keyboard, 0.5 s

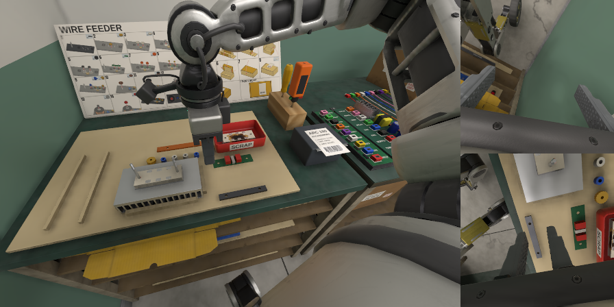R -47 254 259, 0 100 0, -23 0 97, 27. L -313 163 -289, 0 100 0, -86 0 -51, 110. Base. Head -30 45. Camera 408, 0 70 71, 100 0 0

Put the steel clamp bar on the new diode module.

R> d72 f57 s7
